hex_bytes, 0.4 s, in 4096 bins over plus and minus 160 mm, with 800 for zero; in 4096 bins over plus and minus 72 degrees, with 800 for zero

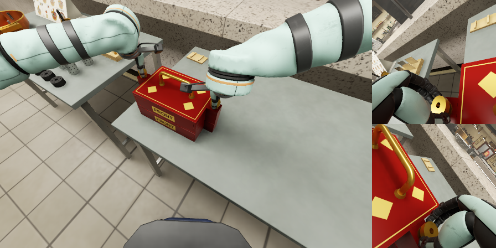R 83 331 302, -1 100 -1, 25 1 97, 22, tips 13 23 104, 20 56 105, 5 58 105. L -160 331 447, -1 100 -1, 27 0 -96, 23, tips 14 -21 104, 20 -57 105, 5 -57 104. Base. Camera 473, -1 83 56, 100 1 0

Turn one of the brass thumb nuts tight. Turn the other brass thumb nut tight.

8068168068027FFD8DEA68028137FD7FC7F27FD8057E97FB7F57EB8097F7803D90E937FF7DD7FE7FD81C801800819803800800800
